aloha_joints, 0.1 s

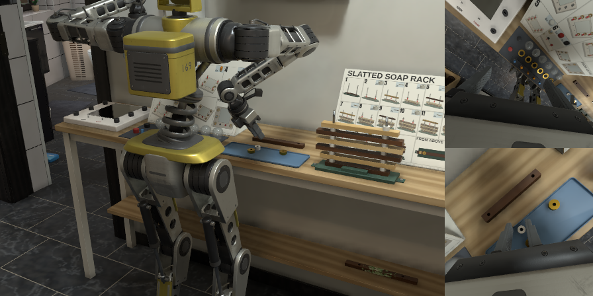R joints 84 9 -130 120 46 -89 -24, 334 -96 62, 48 -29 -83, -50 -87 1, 27. L joints 108 88 -90 120 -80 105 -117, 320 380 315, 0 0 -100, 48 -88 0, 110. Torso joints 461. Base. Camera -1189 -851 670, 80 47 -36, 50 -87 -4
[1.893, 1.531, -1.576, 2.101, -1.393, 1.839, -2.049, 1.00, 1.474, 0.149, -2.276, 2.089, 0.805, -1.561, -0.425, 0.25, 0.461, 0.000, 0.000, 0.000]

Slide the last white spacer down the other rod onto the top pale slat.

[1.893, 1.531, -1.576, 2.101, -1.393, 1.839, -2.048, 1.00, 1.467, 0.149, -2.281, 2.083, 0.799, -1.558, -0.422, 0.25, 0.461, 0.000, 0.000, 0.000]
